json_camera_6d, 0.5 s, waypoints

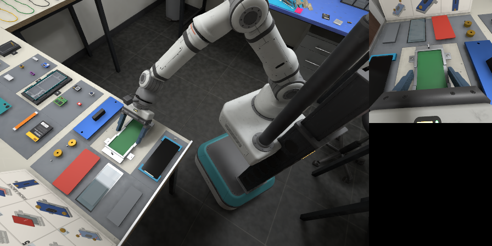R -217 44 751, -44 87 24, -84 -49 23, 88. Base. Camera 700, 7 -52 -85
{"arm": {"position": [-0.217, 0.044, 0.751], "rotation": [-0.315, 0.103, -0.943, -0.843, -0.487, 0.228], "gripper": 0.088}, "base": [0.000, 0.000, 0.000]}

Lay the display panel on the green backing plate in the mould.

{"arm": {"position": [-0.186, 0.055, 0.728], "rotation": [-0.315, 0.104, -0.943, -0.843, -0.486, 0.228], "gripper": 0.088}, "base": [0.000, 0.000, 0.000]}
